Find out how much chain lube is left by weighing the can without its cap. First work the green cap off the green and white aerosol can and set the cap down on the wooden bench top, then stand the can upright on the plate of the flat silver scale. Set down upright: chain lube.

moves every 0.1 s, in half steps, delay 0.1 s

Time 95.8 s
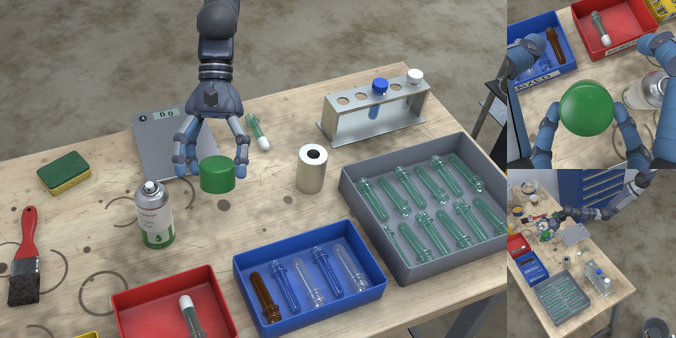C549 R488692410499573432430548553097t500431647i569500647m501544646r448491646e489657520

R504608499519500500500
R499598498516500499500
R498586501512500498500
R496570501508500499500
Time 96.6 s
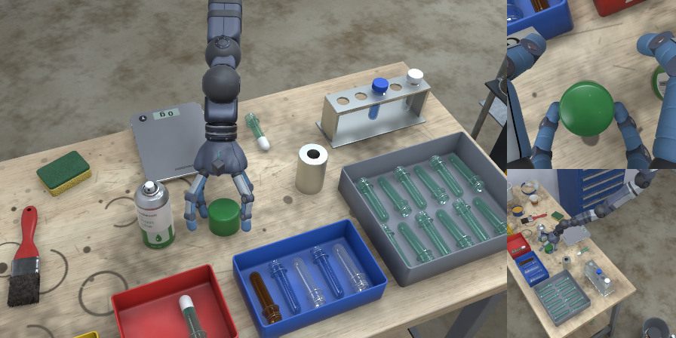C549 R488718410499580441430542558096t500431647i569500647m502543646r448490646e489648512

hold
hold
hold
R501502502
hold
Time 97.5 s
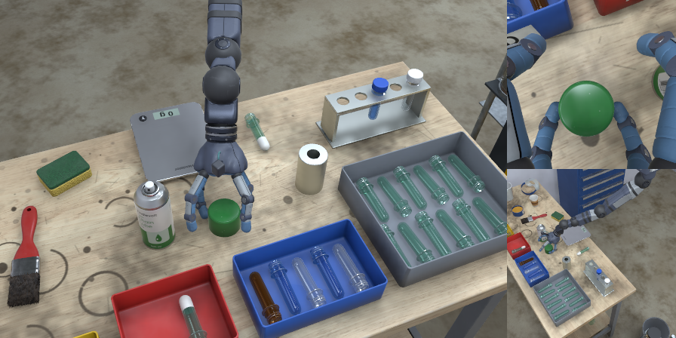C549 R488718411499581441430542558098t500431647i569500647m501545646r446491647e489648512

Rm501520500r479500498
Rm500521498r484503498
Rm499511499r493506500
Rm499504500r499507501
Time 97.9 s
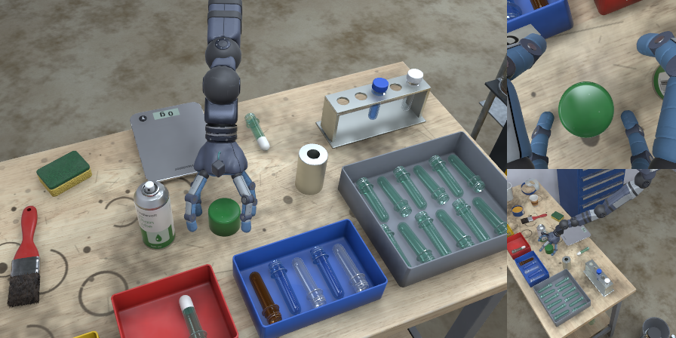C549 R488718411499581441430542558124t500432647i569500647m501571646r423494645e489648512

Rm499497500r502505501
Rr502503501
hold
Rr501501500
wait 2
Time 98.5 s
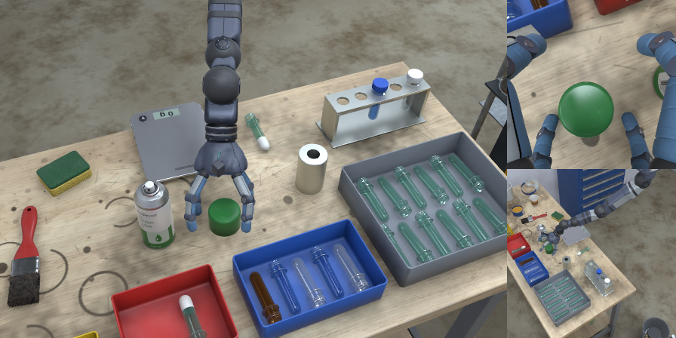C549 R488718411499581441430542558121t500431647i569500647m500569646r426499647e489648512

R500478506496494506500
R500452513493488511500
R497438522490482516500
R490430520490480520500
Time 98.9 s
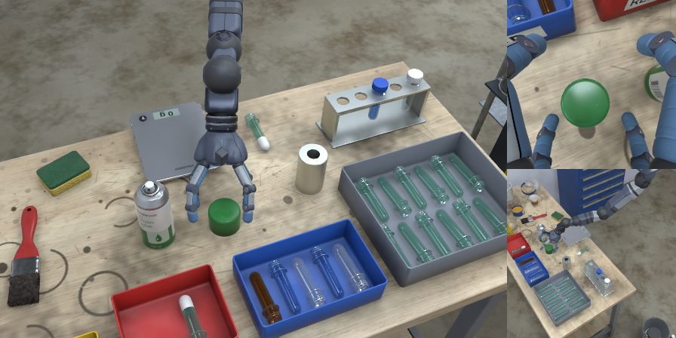C549 R488709413499577437423539550121t500431647i569500647m500569646r426499646e490656519

R476438524489480525500
R465448522490482526500
R450464522490484528500
R444474520490484528500
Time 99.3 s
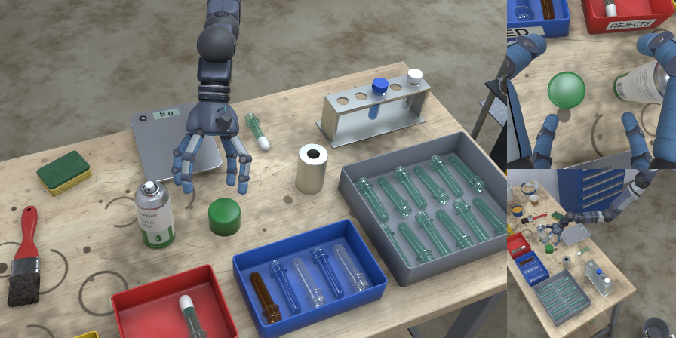C549 R480698418494572431410527536121t500431647i569500647m500569646r426499646e488663527

R439482520490486528500
R438484518490486528500
R442486517492488526500
R448488515493490523500
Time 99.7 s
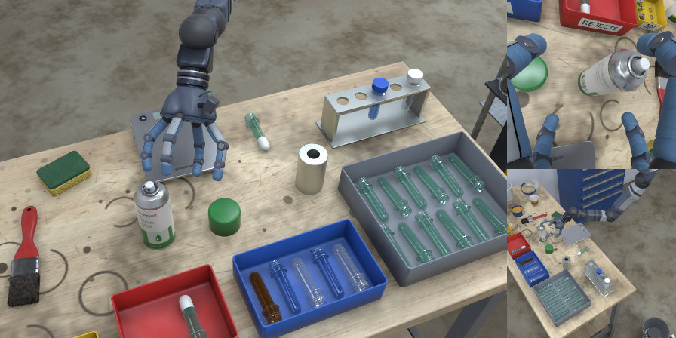C549 R467694422487565425404510525121t500431647i569500647m500569646r426499646e485666534

R459488511494492519500
R469492508494494514500
R482496504
hold
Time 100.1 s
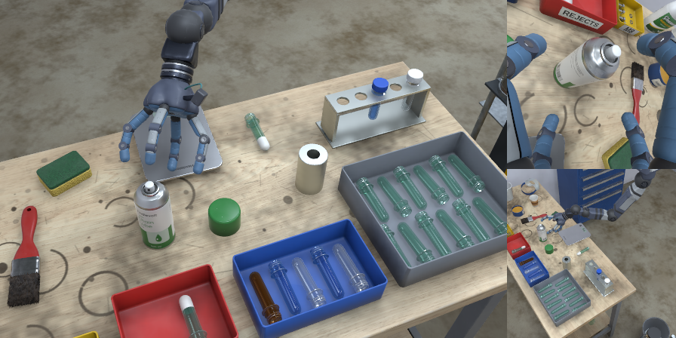C549 R460692423484560422402500520121t500431647i569500647m500569646r426499646e483668536

R500500500500500500500
R502500499
R501502496
R497514478502500499500
R493528458504500499500
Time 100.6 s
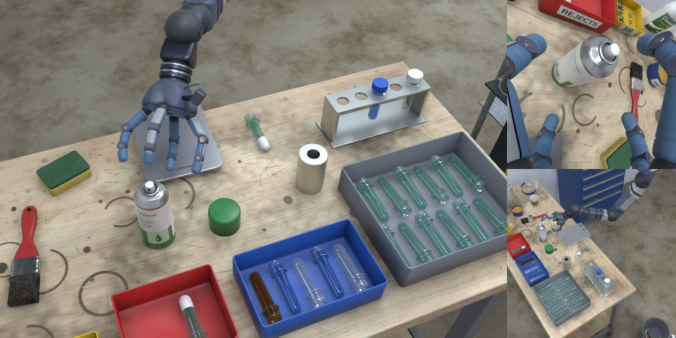C549 R460694421484561422402500520121t500431647i569500647m500569646r426499646e483667535

R489534447506500498500
R490536449506500498500
R493528458504500499500
R495520470504500501500
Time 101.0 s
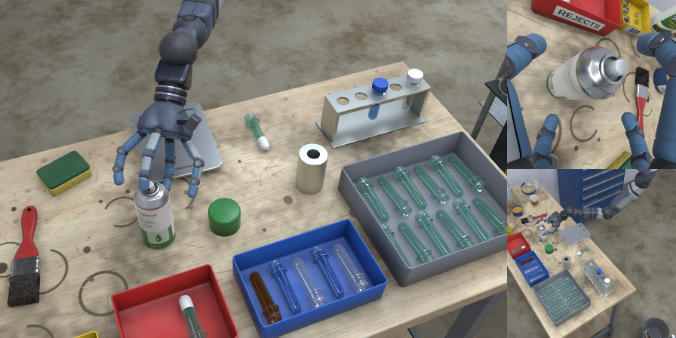C549 R458700412485564424402500520121t500431647i569500647m500569646r426499646e480659524

R498512486
hold
R501502502
hold
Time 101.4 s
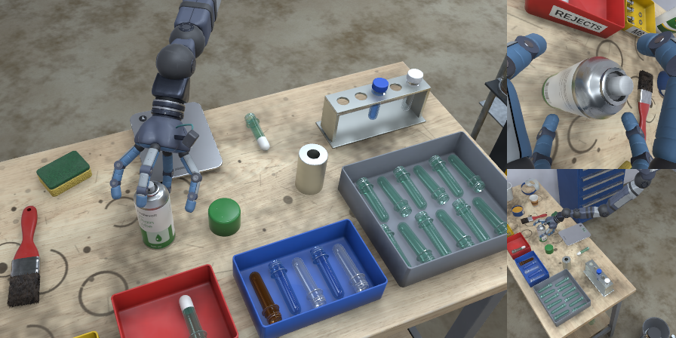C549 R458702409485565425402500520121t500431647i569500647m500569646r426499646e480657521

Rt500509500m500490500
Rt500531500m500479501
hold
Rt500519499m500484501
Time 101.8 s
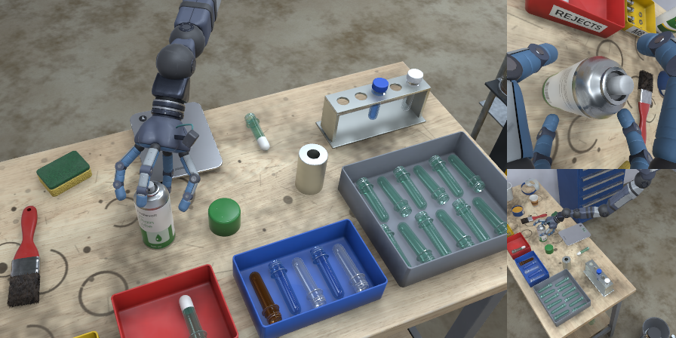C549 R458702409485565425402500520080t500457648i569500647m500552647r426499646e480657521

Rm500485500
Rt500504499m500485500
Rt500508497m500485499
Rt500510495m500485498
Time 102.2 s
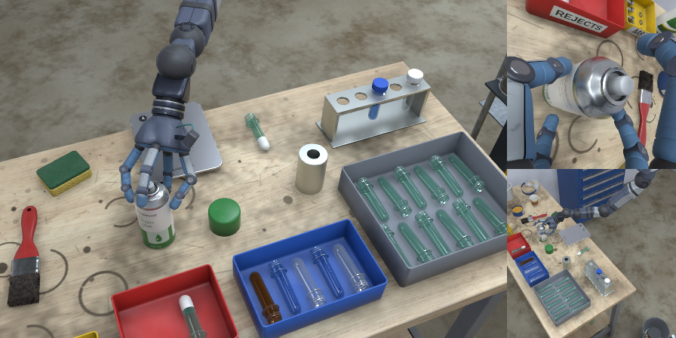C549 R458702409485565425402500520061t500462647i569500647m500539648r426499646e480657521

Rt500511495m500484497
Rt500512496
Rt500512498
Rt500512499
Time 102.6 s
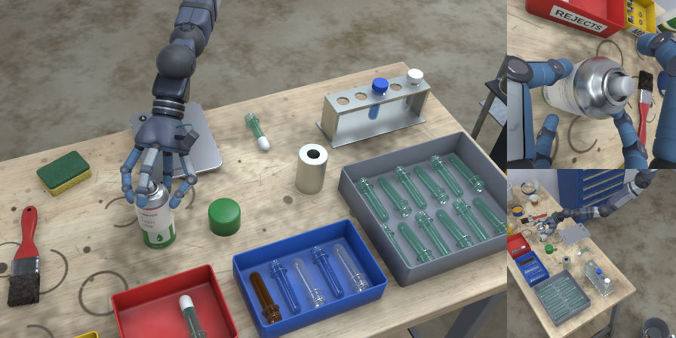C549 R458702409485565425402499520060t500463645i569500647m501539649r426499646e480657521

Rt500512500
R498498501
R498486501
R499470498
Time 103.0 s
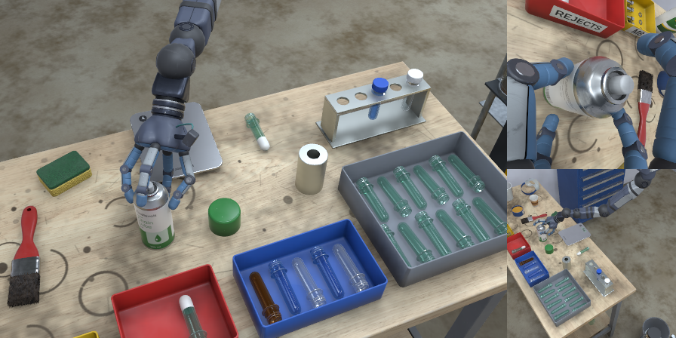C549 R457701409485565426402500520060t500464648i569500647m499540649r426499646e480657522

R501446497
R501430504
R500434515
R502448525
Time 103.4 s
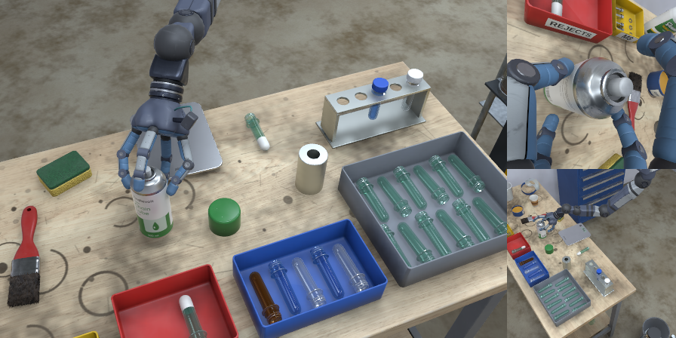C549 R458689411485565425402500520060t500464648i569500647m499540649r426499646e480658522

R503470537
R504488551
R503498568500502500500
R505498580497504499500
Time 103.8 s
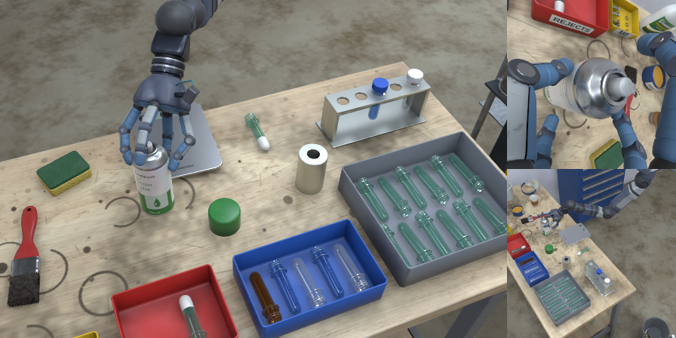C549 R459685424484565425402500521060t500464648i569500647m499540649r426499646e481664531

R508500590496504499500
R507502594492502502500
R507502599490502503500
R505502599492504502500
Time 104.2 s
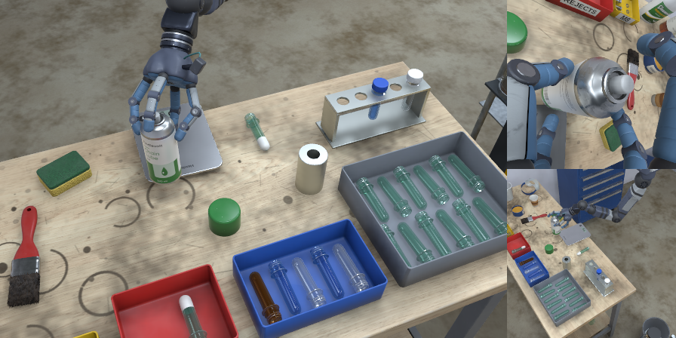C549 R460685445482560422403500523060t500464648i569500647m499540649r426499646e485674550

R507506592494504502500
R506512582498504501500
R504520572504504499500
R504524558506502498500
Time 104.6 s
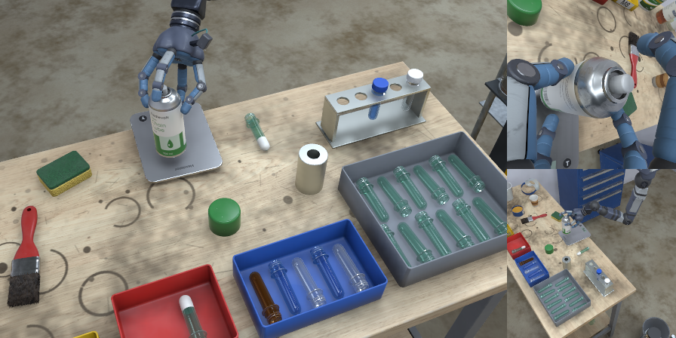C549 R461688460480560423403500525060t500464648i569500647m499540649r426499646e489678567

R503524543506502498500
R500522532506502498500
R501516516506500498500
R498508507
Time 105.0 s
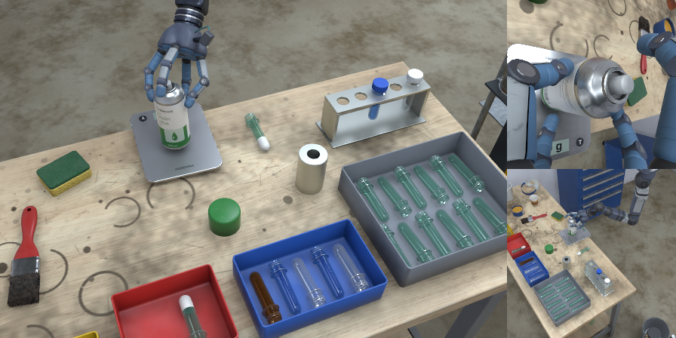C549 R462693467480564425403500526060t500464648i569500647m498540649r426499646e490679574

R501502502502500499500
hold
hold
hold
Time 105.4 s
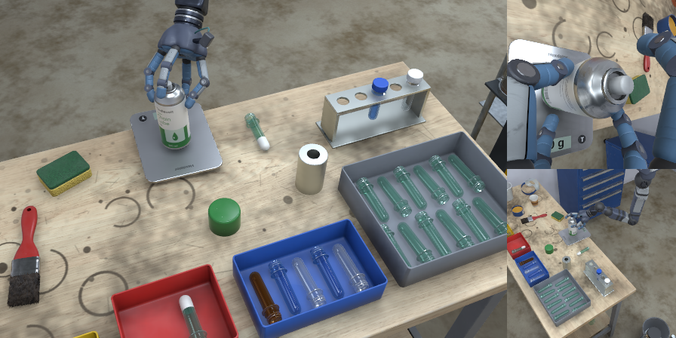C549 R462693468480564426403500526060t500464648i569500647m498540649r426499646e490679574

hold
hold
R499498498
hold
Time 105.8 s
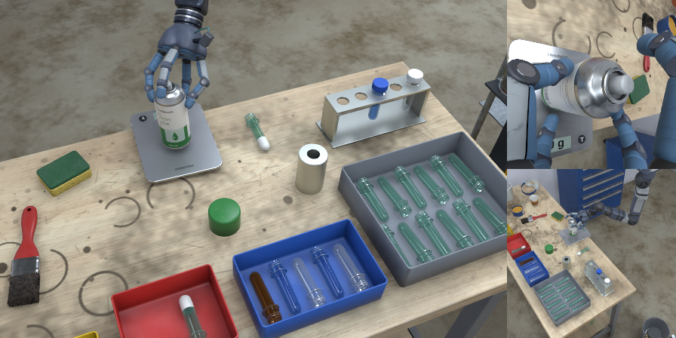C549 R462693467480564426403500526060t500464648i569500647m498540649r426499646e490679574

hold
hold
R500508500
R500516500
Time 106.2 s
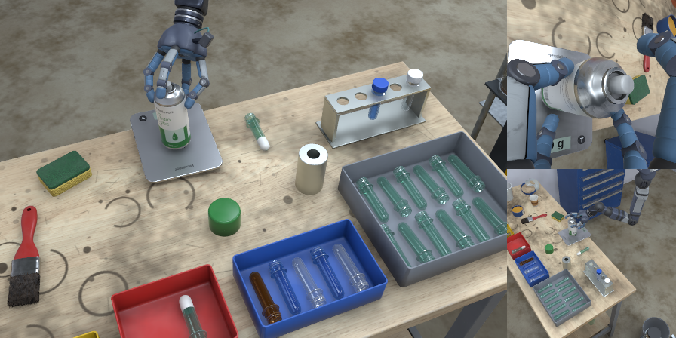C549 R462694467480564426403500526060t500464648i569500647m498540649r426499646e490679574

R501518502
R500514500
R500512500
R500508500
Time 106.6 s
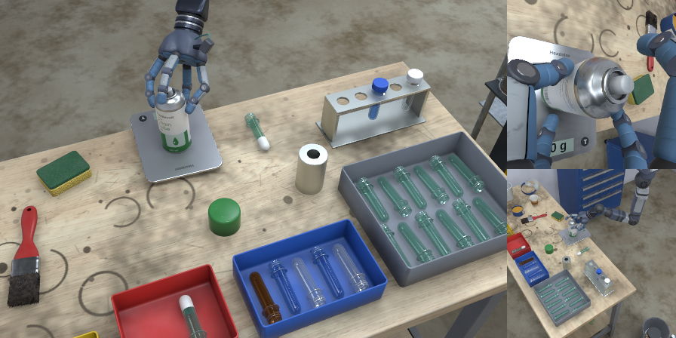C549 R462697467480564426403500526060t500464648i569500647m500540649r426499646e490679575

hold
hold
hold
Rt500476500i502500502m500520501r499501502
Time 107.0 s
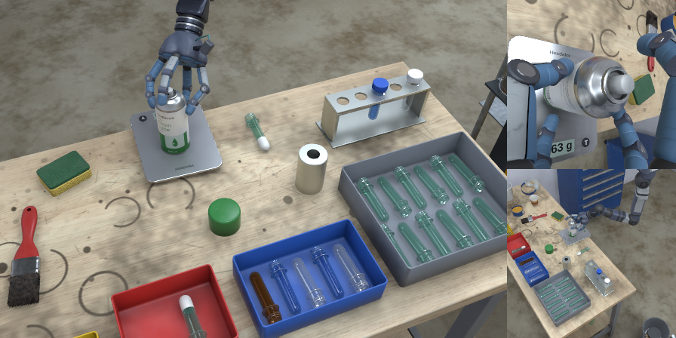C549 R462698467480564426403500526060t500464648i569500647m501540649r426499646e490679575

Rt500469500m500521501
Rt500469499i503500501m500521500r498500501
R499500498t500484500i506500500m500521498r495500500
Rt500491500i506500500m499517498r494500499
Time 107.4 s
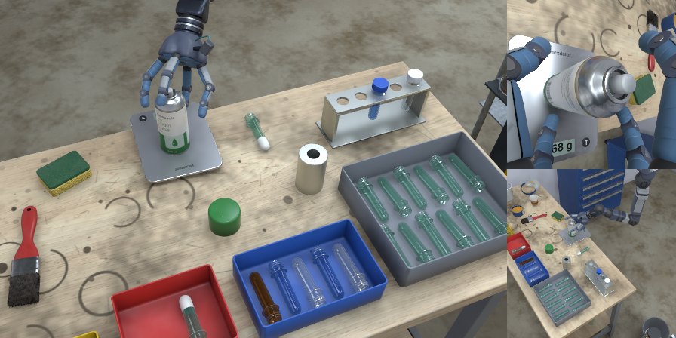C549 R462698467480564426403500526115t500431648i573500648m501563650r423500648e490679575

R500500500t500494501i506500500m499513499r494500500
Rt500493500i506500500m500510499r494500499
Rt500492499i507500499m500508499
Rt500491498i506500498m500509498
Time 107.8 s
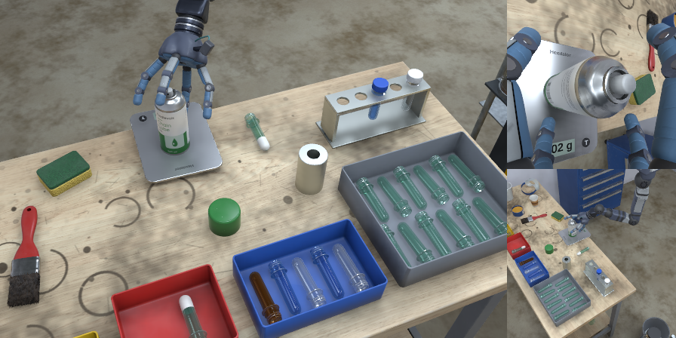C549 R462698467480564426403500526140t500422649i582500648m500579648r415500647e490679575

Rt500492498i504500499m500507498
hold
hold
R505486523498500501500
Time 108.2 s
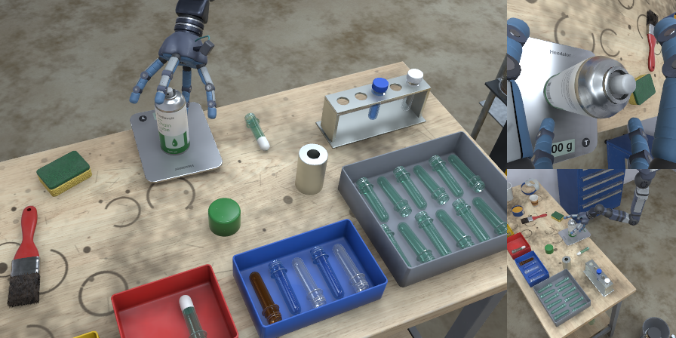C549 R462697468480564426403500526150t500414647i586500647m500585647r415500647e490679575

R513470548496500501500m500501500
R518458570494500502500
R520450575492500502500
R519452578492500502500
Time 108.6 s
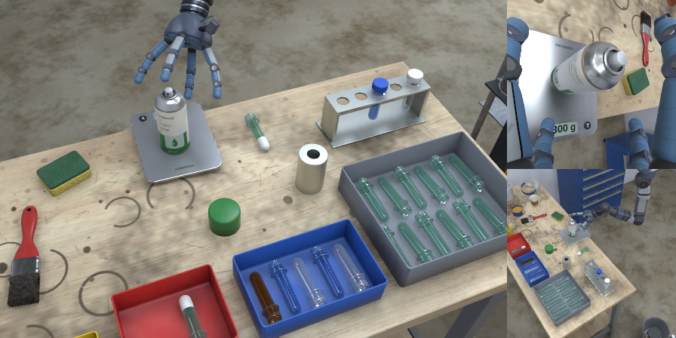C549 R466688483479560423403500526150t500414647i586500647m500586647r415500647e494678588

R518456568494500502500
R515464552496500501500
R509478535
R505490515498500501500
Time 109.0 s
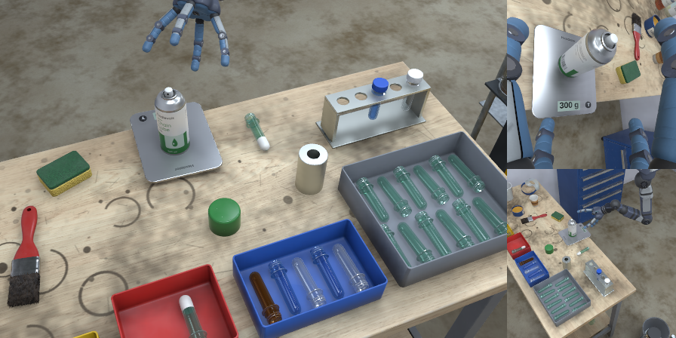C549 R468682493479558422403500526150t500414647i586500647m500586647r414500647e497676599

hold
R500500500
hold
hold
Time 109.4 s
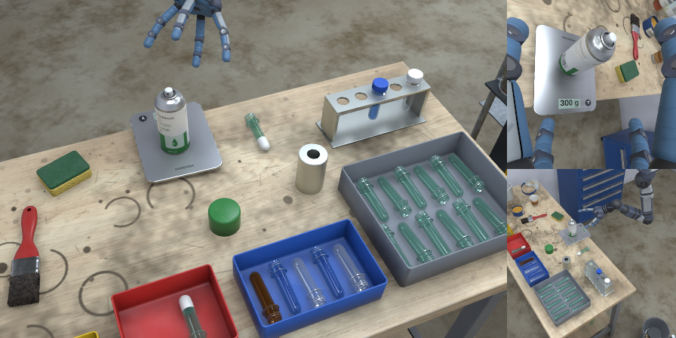C549 R468681493479558421403500526150t500414647i586500647m500586647r414500647e497675600

hold
hold
hold
hold
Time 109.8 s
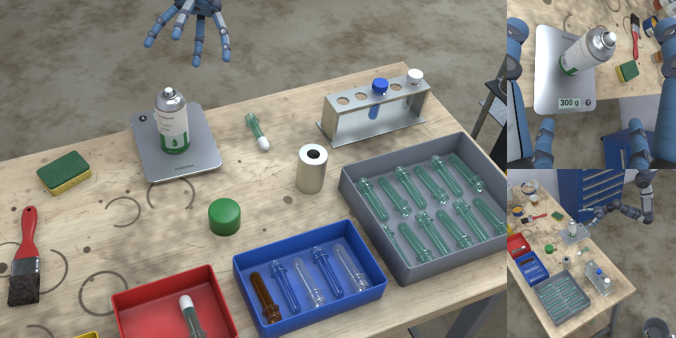C549 R468681493479558421403500526150t500414647i586500647m500586647r414500647e497675600

hold
hold
hold
hold
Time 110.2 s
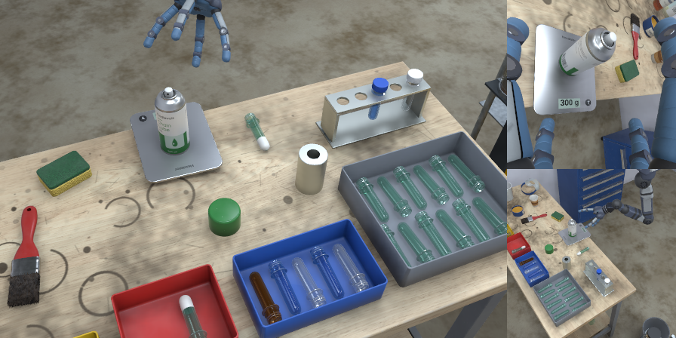C549 R468681493479558421403500526150t500414647i586500647m500586647r414500647e497675600

done
